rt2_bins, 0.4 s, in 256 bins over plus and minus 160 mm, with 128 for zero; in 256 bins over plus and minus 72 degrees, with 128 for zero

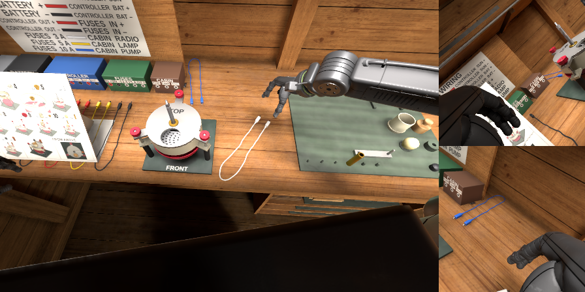R 489 -222 1012, -5 30 -95, 100 6 -3, 70, tips 12 -3 104, 19 79 107, 5 81 105, -8 34 56, -18 33 50. L 340 441 1032, 37 -21 -91, -78 45 -42, 32, tips 13 -17 105, 20 -62 105, 5 -61 105, -8 -34 56, -18 -33 50. Base. Camera 118 -9 1445, 49 -7 -87, -15 -99 0

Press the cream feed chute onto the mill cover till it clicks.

0 126 52 111 120 128 119 32 128 128 128 128 128 128 128 128 128 128 128 128 128 128 128 128 128 128 128 128 128 154 128 128 128 128 128 128 128 128 128 128 128 128 128 128 128 128 128 128
